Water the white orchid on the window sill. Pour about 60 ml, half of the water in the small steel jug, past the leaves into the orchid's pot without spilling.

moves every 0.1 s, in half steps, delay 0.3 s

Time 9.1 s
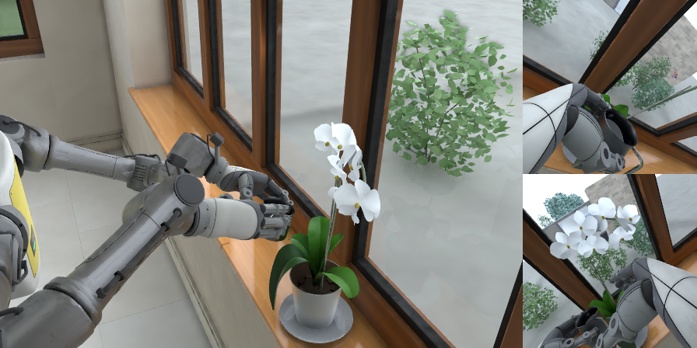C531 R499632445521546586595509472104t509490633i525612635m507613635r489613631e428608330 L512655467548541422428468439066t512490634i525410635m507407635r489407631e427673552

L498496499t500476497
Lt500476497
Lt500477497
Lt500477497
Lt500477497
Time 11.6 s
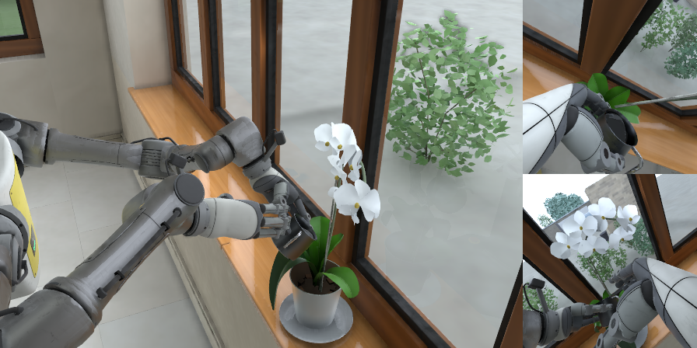C531 R499632445521546586595509472104t509490633i525612635m507613635r489613631e428608330 L522661463523553418454432443065t512490634i525410635m507407635r489407631e436657539

L495496504498500517500t502475497
L495500504499500515500t502475497
L495500502498500513500t502475497
L496498500499500511500t502475497
L496496500t502475497
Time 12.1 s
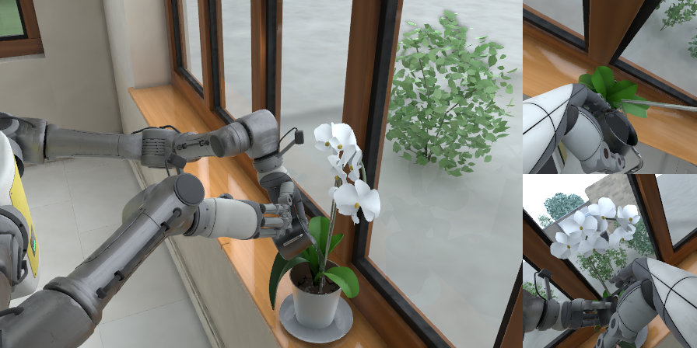C531 R499632445521546586595509472104t509490633i525612635m507613635r489613631e428608330 L521661463512554417469423445065t512490634i525410635m507407635r489407631e438649537

L497496501501500503500t502475497
L499498502t502475497
L504498502t502475497
L504498502t502475497
L503498504t502475497
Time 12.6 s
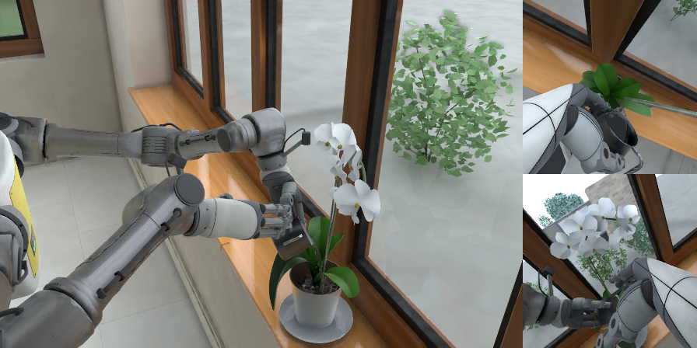C531 R499632445521546586595509472104t509490633i525612635m507613635r489613631e428608330 L521661463509555417473421445065t512490634i525410635m507407635r489407631e438647535

L503496504499500497500t502475497
L503494504499500493500t502475497
L497494501502500483500t502475497
L491494500506500471500t502475497
L488492501506500467500t502475497
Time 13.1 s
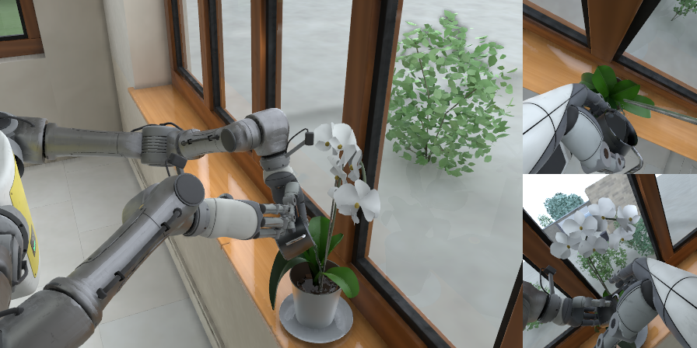C531 R499632445521546586595509472104t509490633i525612635m507613635r489613631e428608330 L522661463510554417472421445065t512490634i525410635m507407635r489407631e439646535

L488492501504500471500t502475497e489524530
L494494499500500482500t502475497
L496498500t502475497
Lt502475497
Lt502475497
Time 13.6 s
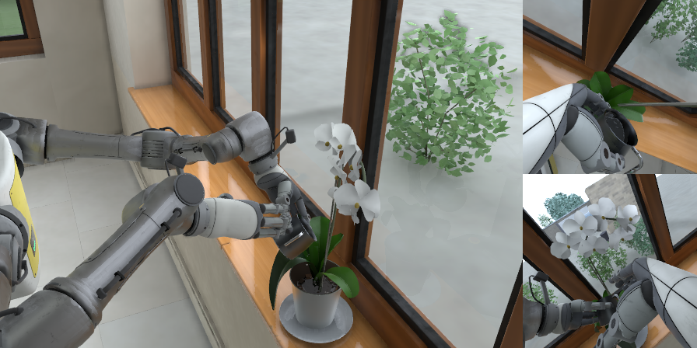C531 R499632445521546586596509472104t509490633i525612635m507613635r489613631e428608330 L522660463522554419455432442065t512490634i525410635m507407635r489407631e436653542

Lt502475497
Lt502475497
Lt502475497
Lt502475497
Lt502475497
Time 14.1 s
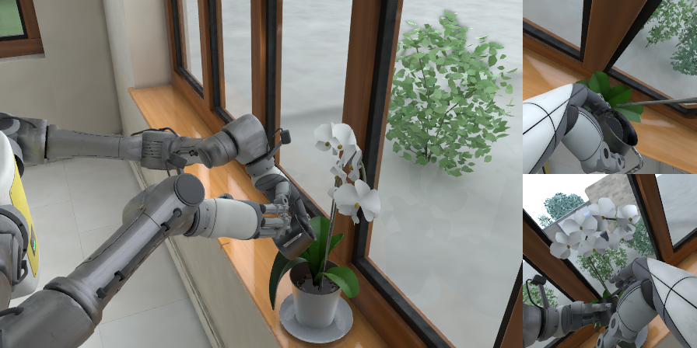C531 R499632445521546586595509472104t509490633i525612635m507613635r489613631e428608330 L522660463523553419454432443065t512490634i525410635m507407635r489407631e436653542

Lt502475497
Lt502475497
Lt502475497
Lt502475497
Lt502475497
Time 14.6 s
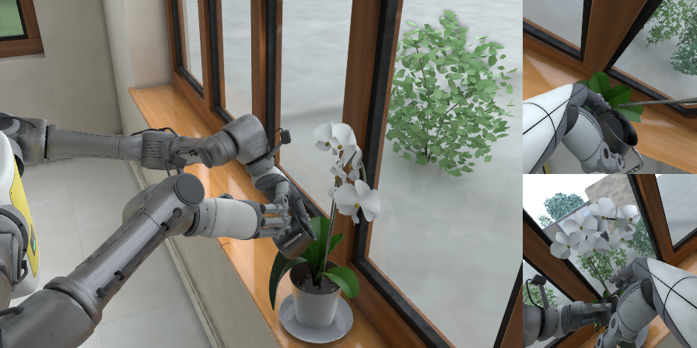C531 R499632445521546586595509472104t509490633i525612635m507613635r489613631e428608330 L522660463523553418454432443065t512490634i525410635m507407635r489407631e436653542

L497496501501500494500t502475497
L496496503502500487500t502475497
L495496502503500477500t502475497
L493496501504500471500t502475497
L487490500504500466500t502475497
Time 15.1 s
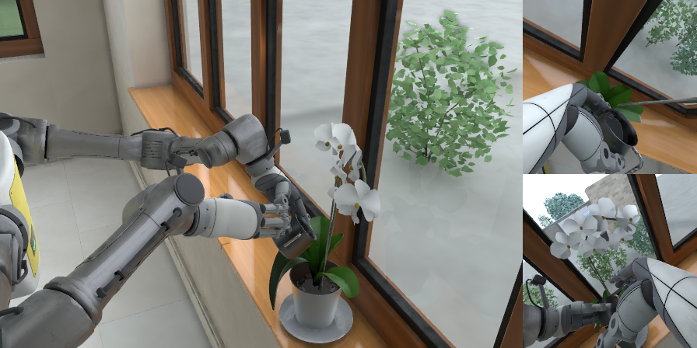C531 R499632445521546586595509472104t509490633i525612635m507613635r489613631e428608330 L522660463525553419452434442065t512490634i525410635m507407635r489407631e436654543

L482486500505500464500t502475497
L474480498503500463500t502475497
L470478502503500463500t502475497
L461484532503500468500t502475497e472536546
L458494564503500472500t502475497e458540568
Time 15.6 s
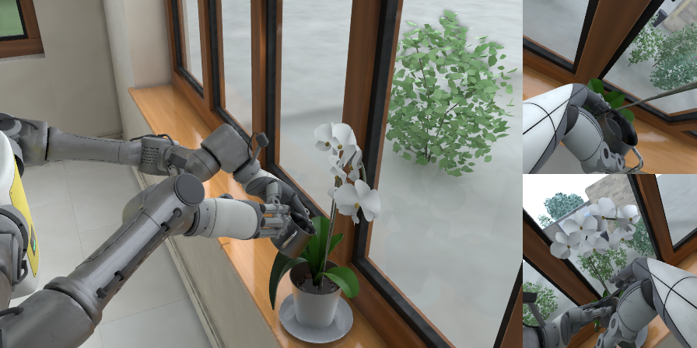C531 R499632445521546586596509472104t509490633i525612635m507613635r489613631e428608330 L519658463540547421435454440065t512490634i525410635m507407635r489407631e432663549

L456506590503500477500t502475497e446540583
L457510602503500481500t502475497e436542586
L460512605502500483500t502475497e429540585
L460512605502500483500t502475497e422538582
L460514603502500483500t502475497e418536577
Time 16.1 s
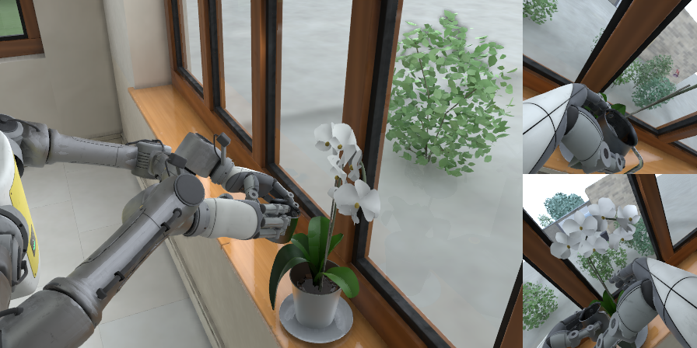C531 R499632445521546586596509472104t509490633i525612635m507613635r489613631e428608330 L510657479551538423426473438065t512490634i525410635m507407635r489407631e420673566

L460514605502500483500t502475497e412534572
L460514605502500483500t502475497e406528569
L458512604502500483500t502475497e403524563
L458514604502498483500t502475497e401522557
L460514603502498483500t502475497e399518552
